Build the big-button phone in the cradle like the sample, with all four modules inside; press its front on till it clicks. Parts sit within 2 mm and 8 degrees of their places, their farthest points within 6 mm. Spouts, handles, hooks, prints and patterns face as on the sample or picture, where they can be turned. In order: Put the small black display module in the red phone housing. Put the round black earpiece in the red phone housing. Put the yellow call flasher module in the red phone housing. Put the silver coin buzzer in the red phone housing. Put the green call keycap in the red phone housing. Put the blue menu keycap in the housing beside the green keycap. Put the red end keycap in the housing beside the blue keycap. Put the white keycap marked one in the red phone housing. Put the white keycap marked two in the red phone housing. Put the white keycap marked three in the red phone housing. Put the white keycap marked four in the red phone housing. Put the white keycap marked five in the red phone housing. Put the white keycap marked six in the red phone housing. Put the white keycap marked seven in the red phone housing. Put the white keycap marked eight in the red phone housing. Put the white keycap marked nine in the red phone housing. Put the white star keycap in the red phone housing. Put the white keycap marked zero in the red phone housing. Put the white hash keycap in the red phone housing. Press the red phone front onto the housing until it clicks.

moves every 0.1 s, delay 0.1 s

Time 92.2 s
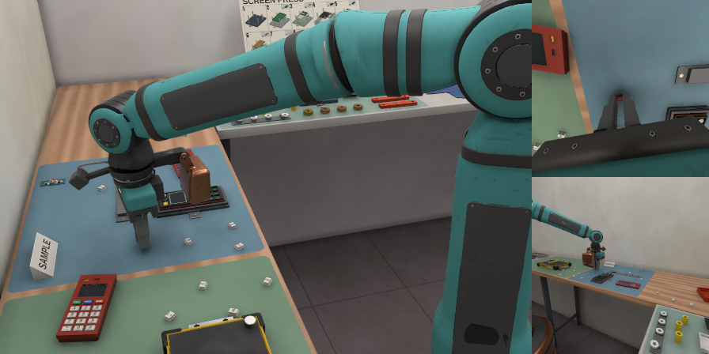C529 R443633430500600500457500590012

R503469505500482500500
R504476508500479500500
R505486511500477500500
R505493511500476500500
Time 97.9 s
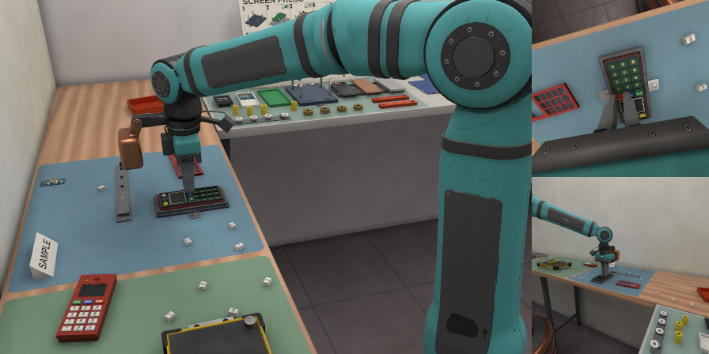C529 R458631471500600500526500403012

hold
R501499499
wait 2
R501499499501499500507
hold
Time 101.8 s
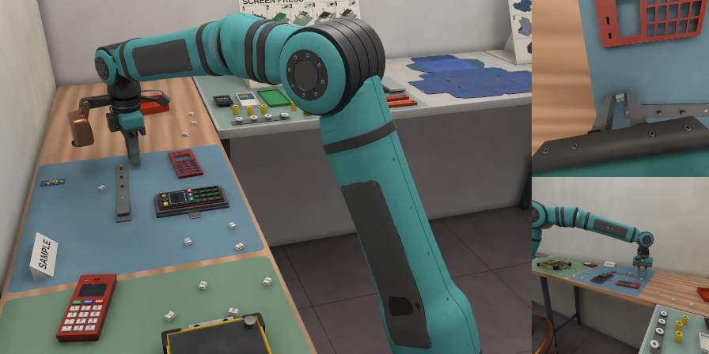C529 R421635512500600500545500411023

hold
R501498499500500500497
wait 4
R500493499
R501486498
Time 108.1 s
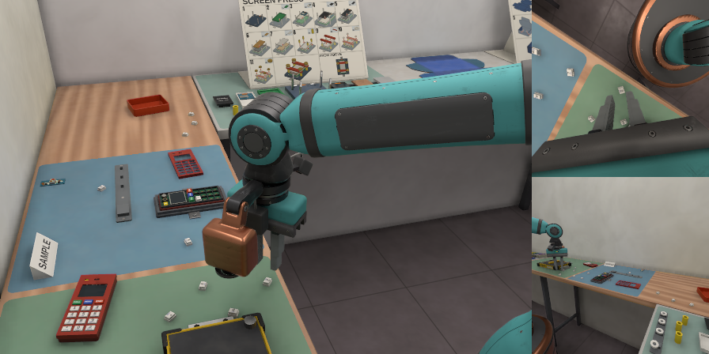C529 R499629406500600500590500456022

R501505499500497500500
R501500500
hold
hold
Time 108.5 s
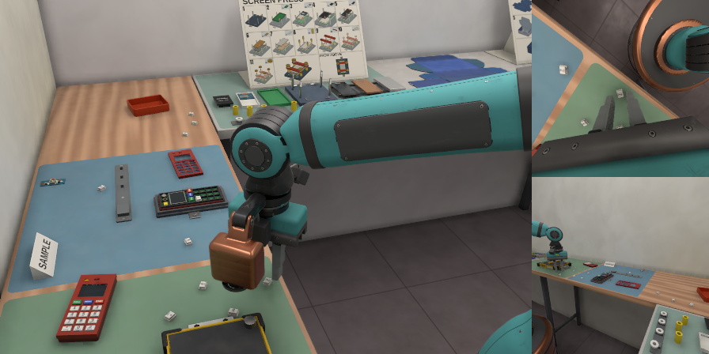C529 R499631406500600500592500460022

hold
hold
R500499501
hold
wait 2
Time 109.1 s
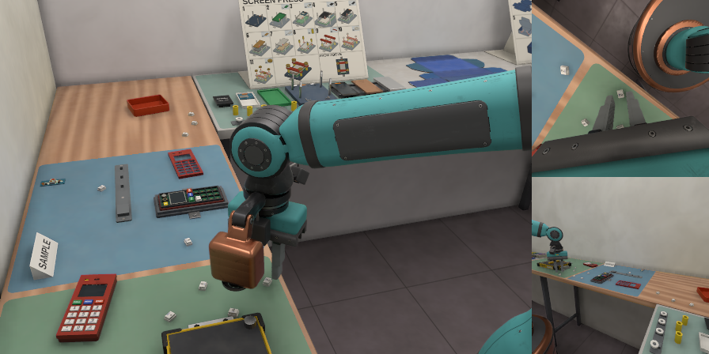C529 R499631406500600500592500460022

R501504500
R501509499
R501510499
R501508499
R501505500
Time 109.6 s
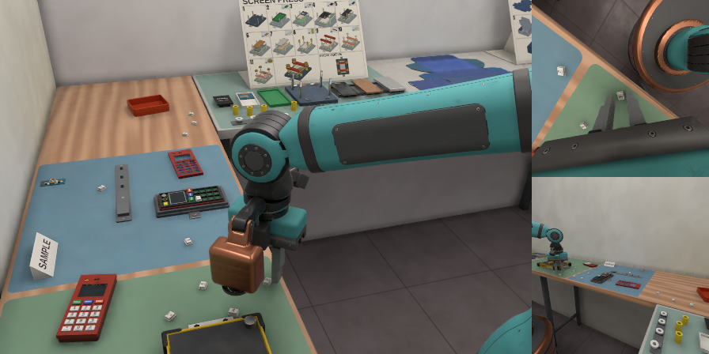C529 R499633406500600500592500460022

R501503500
hold
hold
R501499500500500500486
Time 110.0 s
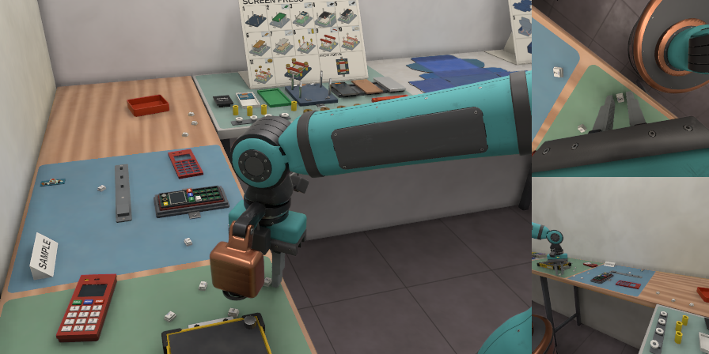C529 R499635406500600500592500460022

hold
hold
hold
hold
R500499500500500501497
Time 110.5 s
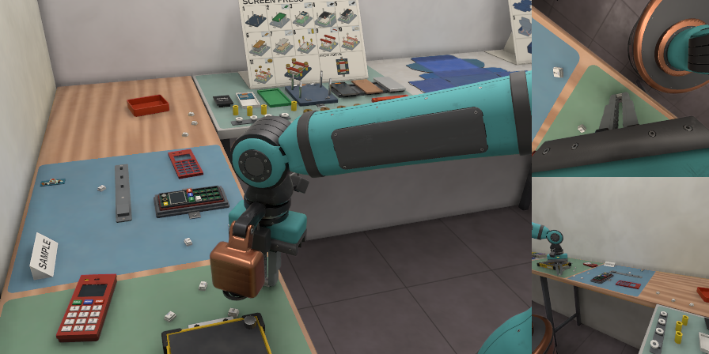C529 R499635406500600500592500460008

R500500500500500501506
hold
R501499500
hold
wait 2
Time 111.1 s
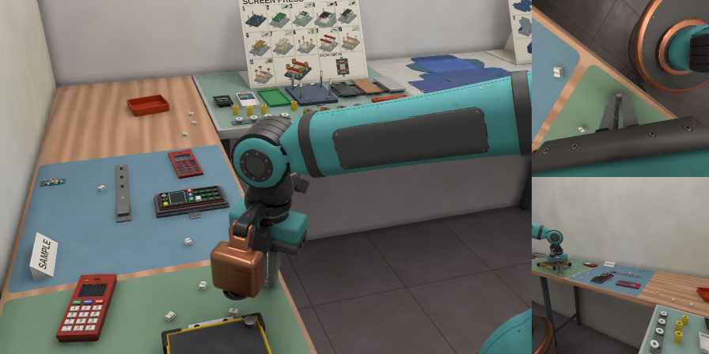C529 R499635406500600500592500460008

R501492500
R501483500500501500500
R499468502500506500500
R498459505500511500500
R494460510500517500500
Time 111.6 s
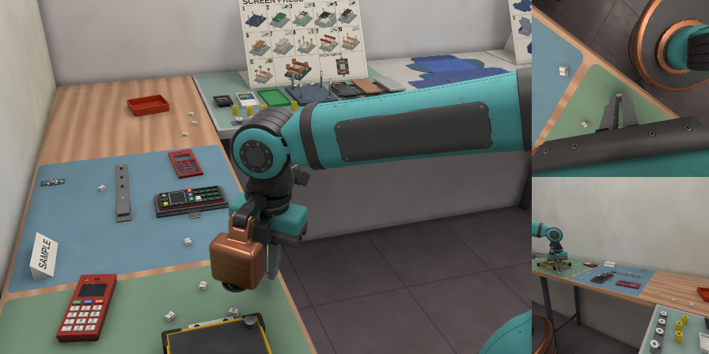C529 R499630406500600500591500458008

R492469515500520500500
R489482519500522499500
R488492521500523499500
R488498522500523500500
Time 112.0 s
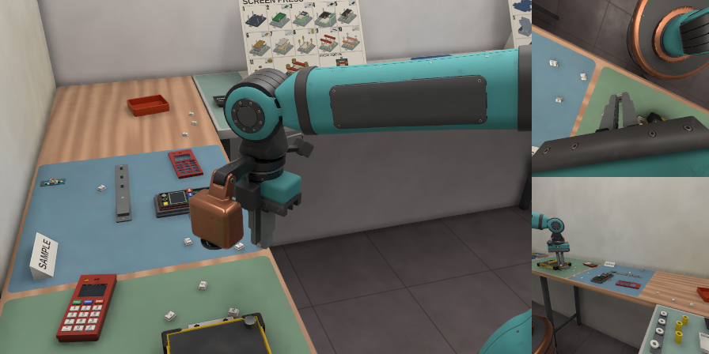C529 R495618412500600500577500436008

R488500522500523500500
R488499521501523500500
R488499521501523500500
R489499521501523500500
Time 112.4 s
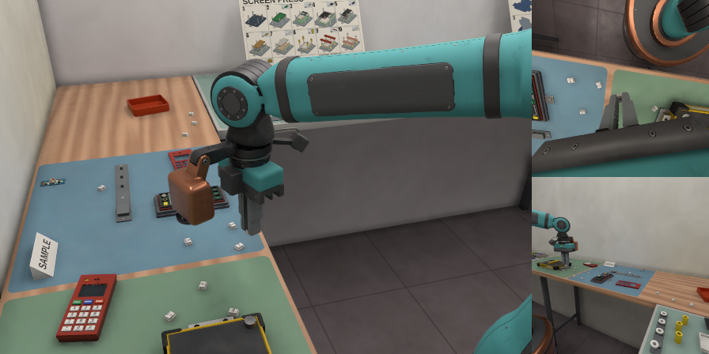C529 R491618420500600500555500417008

R489499522500523501500
R488499522500523501500
R488500522500523500500
R488499521501523500500
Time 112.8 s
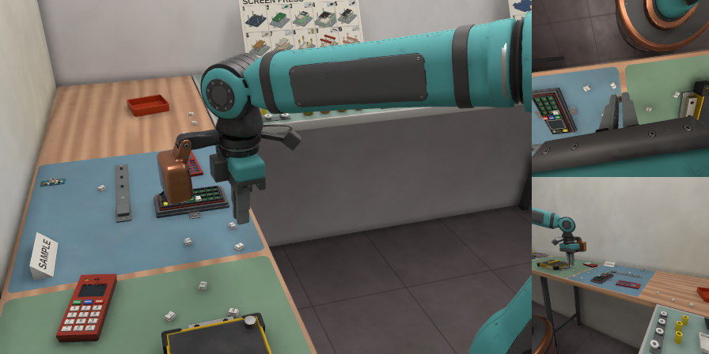C529 R486618428500600500530500404008

R488499521501523500500
R488499521501523500500
R488499521500523500500
R488499521500523500500
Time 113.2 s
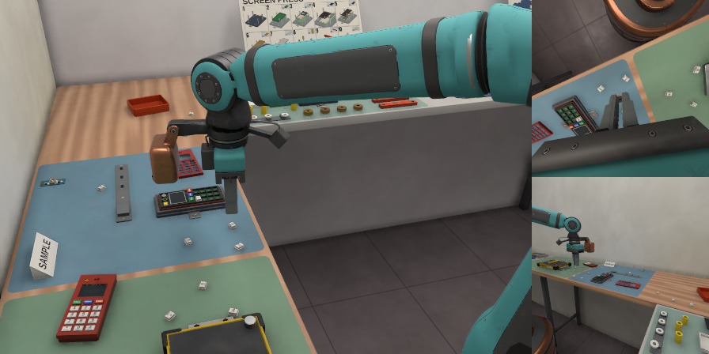C529 R482618434500600500505500400008

R489499521500523500500
R488499521500523500500
R488499521501523500500
R488499521501523500500
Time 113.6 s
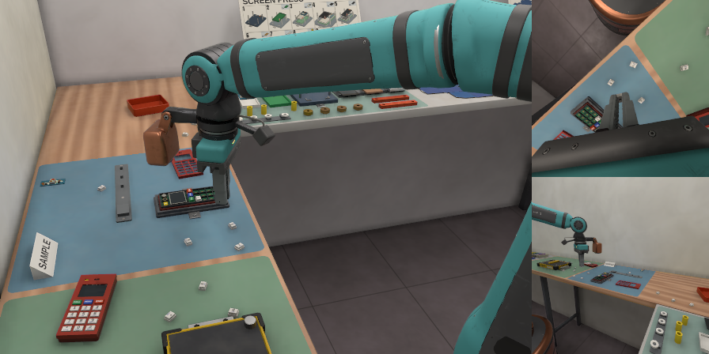C529 R477618443500600499473499404008

R488499522501523500500
R488499521500523501500
R488499521500523500500
R488498521500523500500
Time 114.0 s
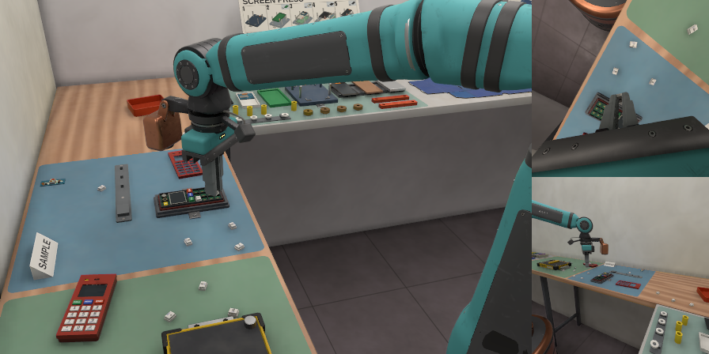C529 R473618451500600500447500415008

R488499521501523500500
R488499521501523500500
R488500521501523500500
R488503521500523500500
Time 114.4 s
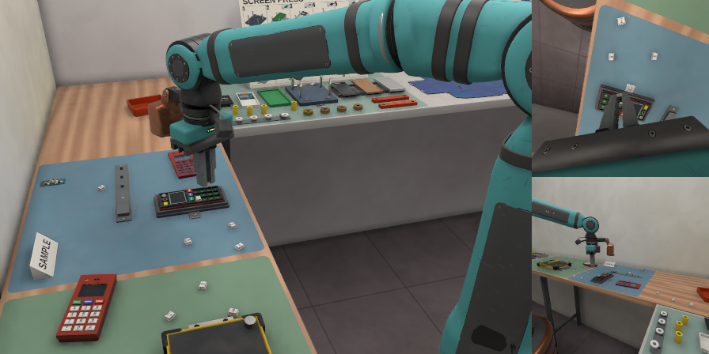C529 R468618458500600500425500434008

R488509521500523500500
R490517519500523500500
R491523515501523500500
R494522510501519500500
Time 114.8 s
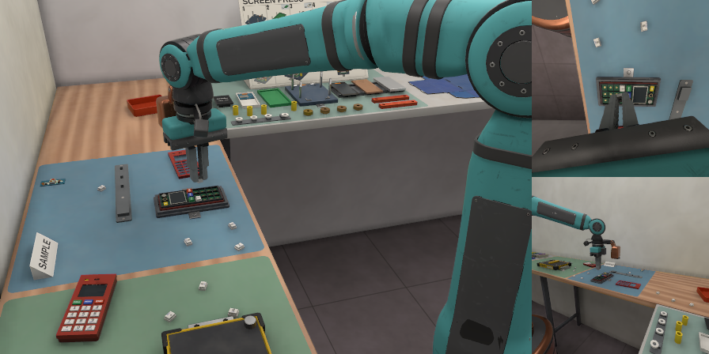C529 R465621465500600500411500455008

R497517505501515501500
R499509502
R501503500500504500500
R501500499
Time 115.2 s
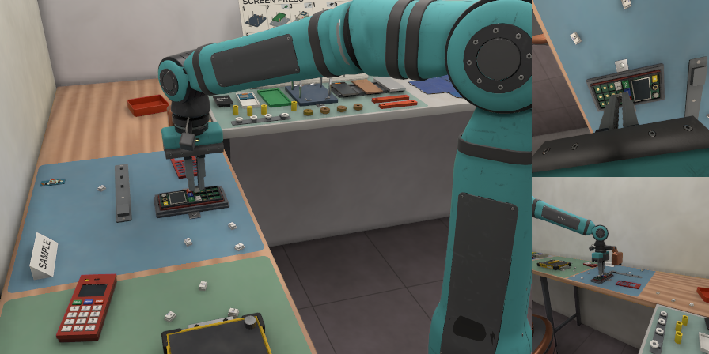C529 R463628468500600500404500474008

hold
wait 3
R501498498
hold
hold
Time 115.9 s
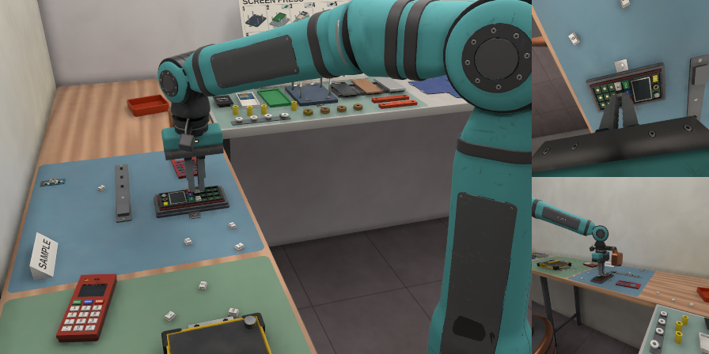C529 R463628468500600500403500474008

hold
R500501498
R500504498
R501505498
R501504499
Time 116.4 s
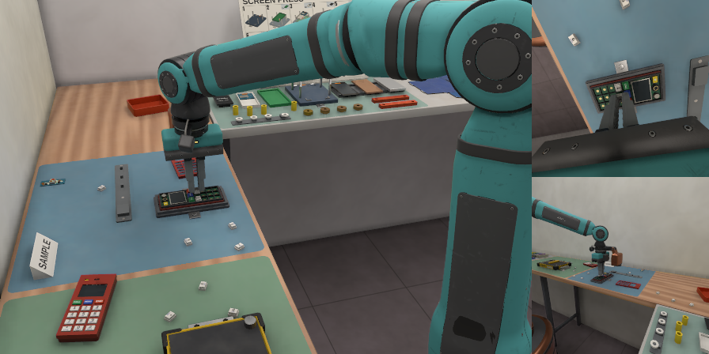C529 R463629468500600500403500474008

R501502499
R500501499
hold
hold
R501500499500500501510
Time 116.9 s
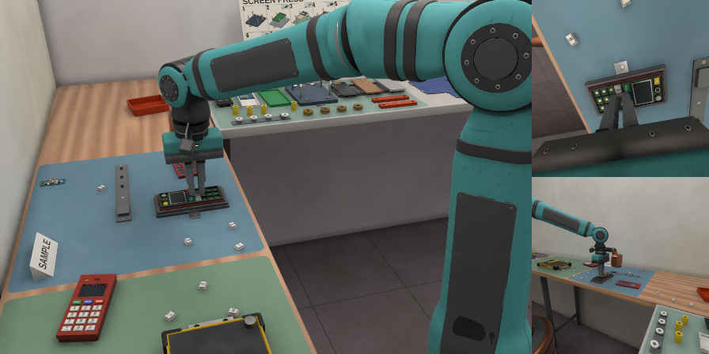C529 R463631468500600500403500474008

R501500499500500501507
hold
hold
R500497499
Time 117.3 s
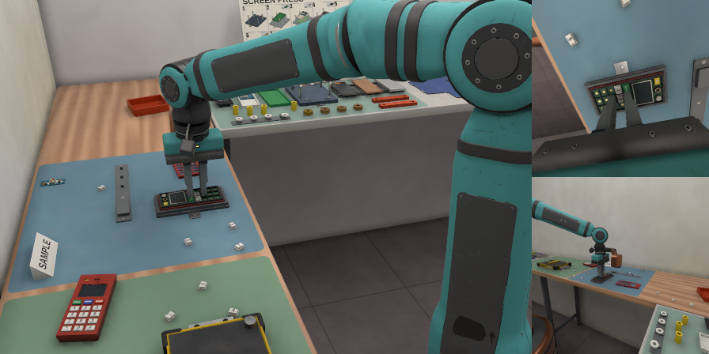C529 R463631468500600500403500474015

R500493499
R500486503500497500506
R499478510500492500500
R496476523500487500500
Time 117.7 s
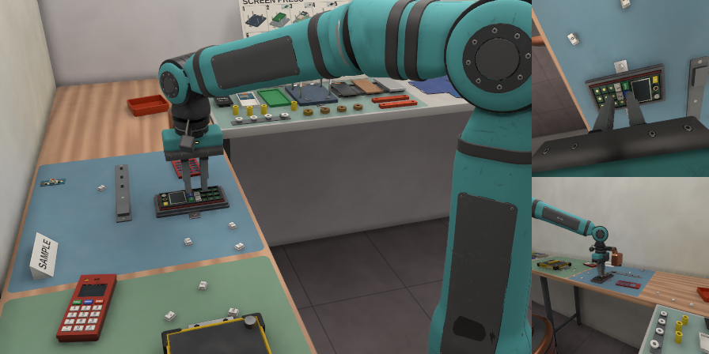C529 R463627469500600500404500471021

R492479539500483500500
R489486552500481500500
R487493560500480500500
R486497564501480500500
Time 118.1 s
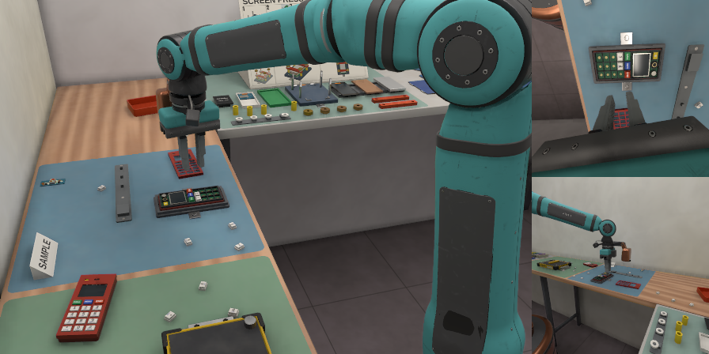C529 R460622482500600499412499453021

R486499565501480500500
R486499565501480500500
R486499565500479500500
R486499565500479500500
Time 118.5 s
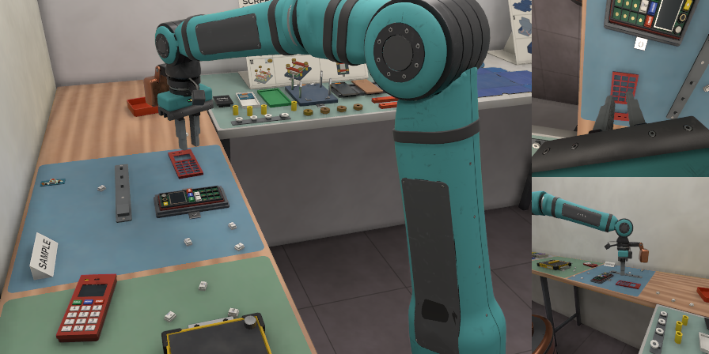C529 R454622509500600500428500430021

R486499565501479500500
R486501565501480500500
R487505564501480500500
R487512561500480500500
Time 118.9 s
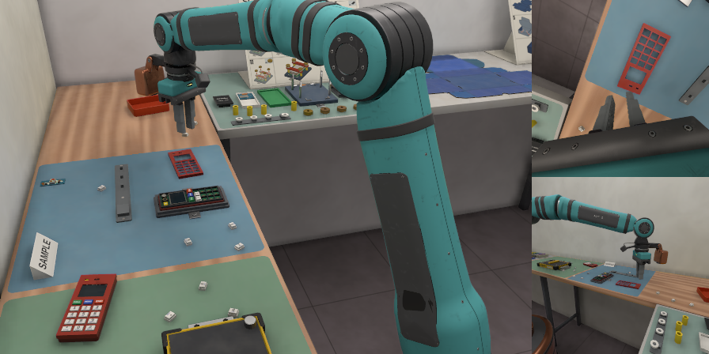C529 R449622532500600500448500414021

R489519554500480500500
R491521541500482501500
R495518525501485501500
R498511512501489501500
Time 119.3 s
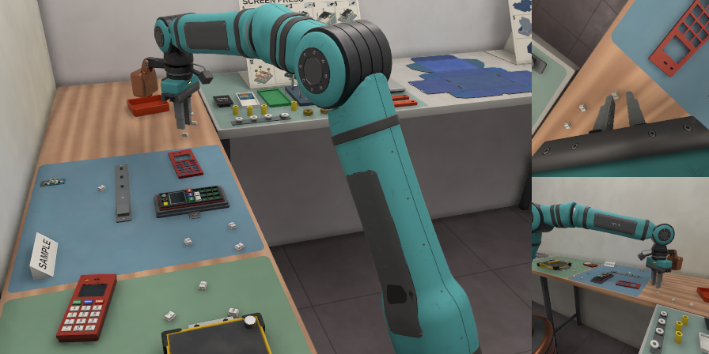C529 R445630548500600499469499405021

hold
hold
hold
hold
R501503500
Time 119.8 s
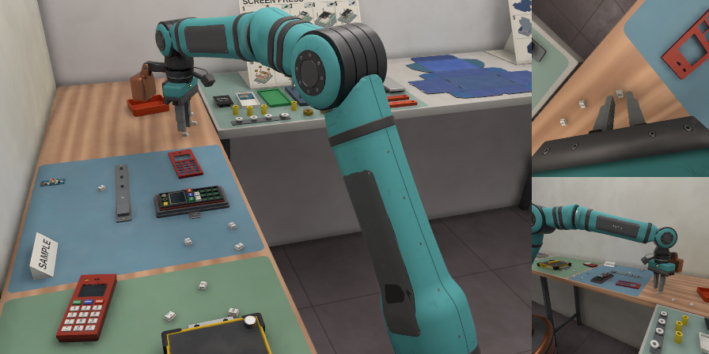C529 R445631549500600500474500403021

R501508500
R501509500
R500507499
R500504499
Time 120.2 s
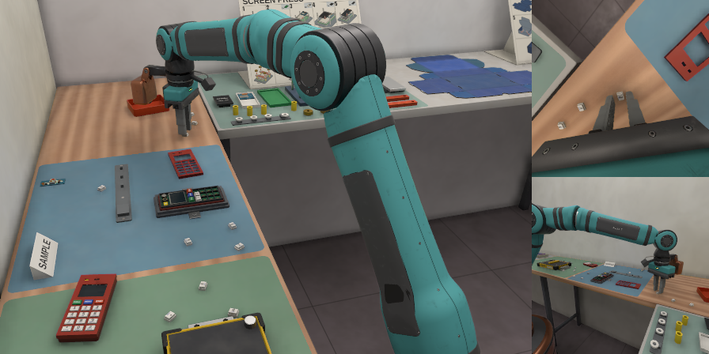C529 R445634550500600500474500404021

R501502499
hold
R501499499
R500498499500500500486
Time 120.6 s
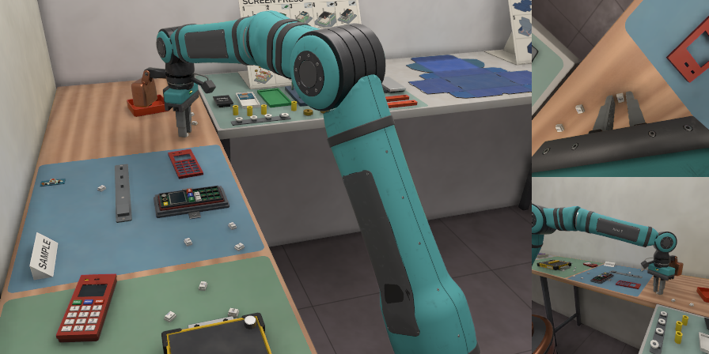C529 R445635550500600500474500404021

hold
hold
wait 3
R501493499
R501485498500501500500
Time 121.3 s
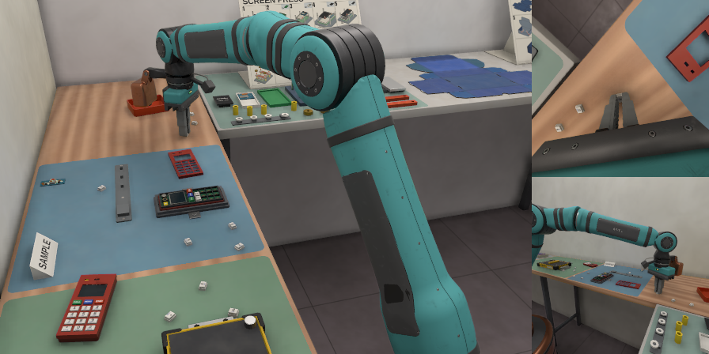C529 R445635550500600500474500404008

R503473492500505500500
R504466484500510500500
R508467469501515500500
R511474455501518500500
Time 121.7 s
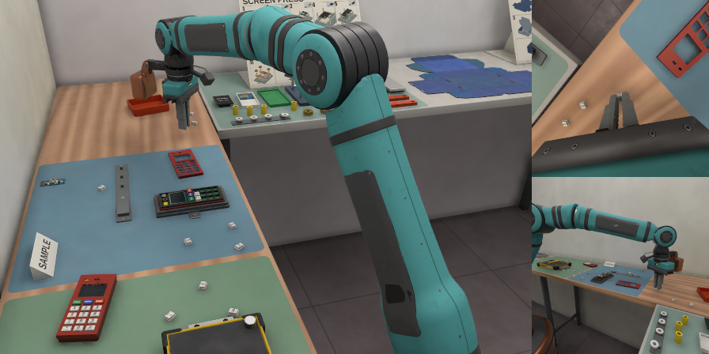C529 R446627547500600500466500406008

R513484444500520500500
R514492439500521500500
R514497437500521500500
R515499436500520500500
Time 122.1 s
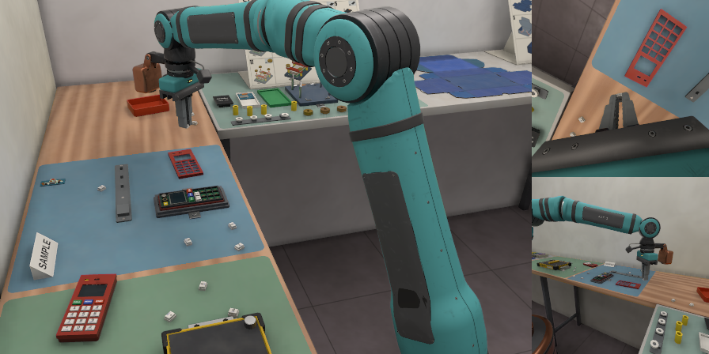C529 R449622530500600500447500415008

R515498436500520500500
R515498436500520500500
R514498436500521500500
R514499436499521500500
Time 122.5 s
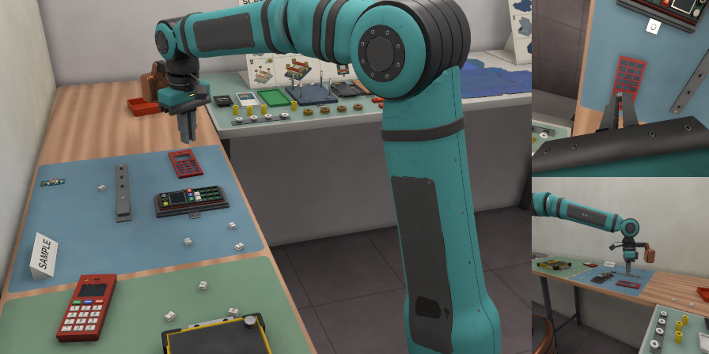C529 R454622508500600501428500431008

R514501437499520500500
R515505438499520500500
R513511443500520500500
R512515451500520500500
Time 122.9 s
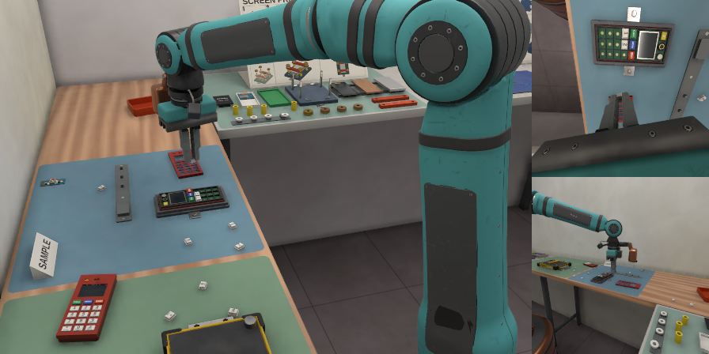C529 R459623483500600500411500454008

R508514467500517500500
R505511481500513500500
R502505491
R501502496499503500500
